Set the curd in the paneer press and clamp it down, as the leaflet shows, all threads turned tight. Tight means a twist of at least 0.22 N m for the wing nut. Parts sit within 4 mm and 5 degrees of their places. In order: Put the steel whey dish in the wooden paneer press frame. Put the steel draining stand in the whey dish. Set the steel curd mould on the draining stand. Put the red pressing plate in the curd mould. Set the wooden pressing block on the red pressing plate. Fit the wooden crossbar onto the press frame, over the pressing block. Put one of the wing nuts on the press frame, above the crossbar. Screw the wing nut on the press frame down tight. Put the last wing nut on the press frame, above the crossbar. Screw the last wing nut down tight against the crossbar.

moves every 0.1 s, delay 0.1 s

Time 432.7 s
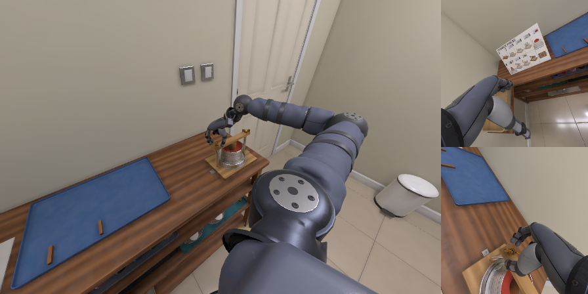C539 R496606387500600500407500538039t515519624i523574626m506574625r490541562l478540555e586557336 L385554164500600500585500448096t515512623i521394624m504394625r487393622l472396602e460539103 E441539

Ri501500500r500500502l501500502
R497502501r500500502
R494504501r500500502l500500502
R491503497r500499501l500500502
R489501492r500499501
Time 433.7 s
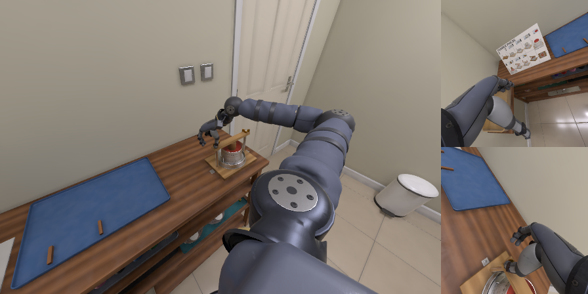C539 R487607386500600500407500538044t515516625i524574626m507574625r490540566l478539560e580557341 L385554164500600500585500448096t515512623i521394624m504394625r487393622l472396602e459539103 E441539

R497500516t500506500
R505500517t498507500
R511500515t497505499
R515501510t495503499
R518501505t494500499e510503494
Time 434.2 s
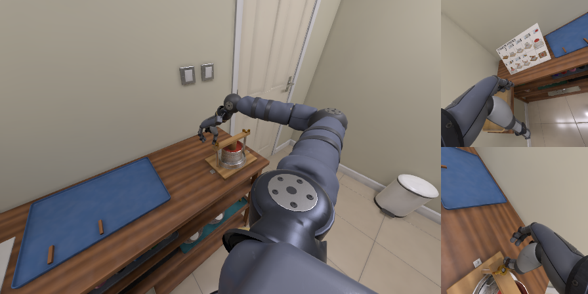C539 R488607393500600500407500538035t519524624i524574626m507574625r490540566l478539560e578557344 L385554164500600500585500448096t515512623i521394624m504394625r487393622l472396602e460539104 E441539

R519502499t493497500
R517502492t495494501
R511501486t497492501
R505500483t500492501
R497500484t501493500
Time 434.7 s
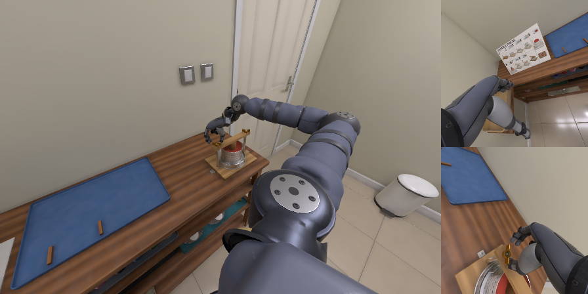C539 R494607390500600500407500538037t511522624i524574626m507574625r490540566l478539560e583557339 L385554164500600500585500448096t515512623i521394624m504394625r487393622l472396602e459539103 E441539

R491500486t503495500
R487500490t504496500
R484500495t505499501
R483500502t506501501
R485500508t506504501
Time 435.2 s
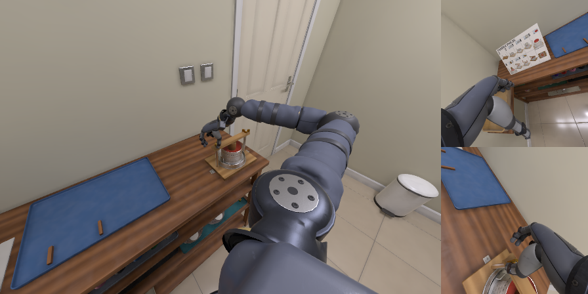C539 R489607385500600500407500538046t512513624i524574626m507574625r490540566l478539560e582557340 L385554164500600500585500448096t515512623i521394624m504394625r487393622l472396602e459539103 E441539

R490500513t505507500
R495500517t503509500
R502500517t500510499
R508500516t497509499
R514500512t495506499
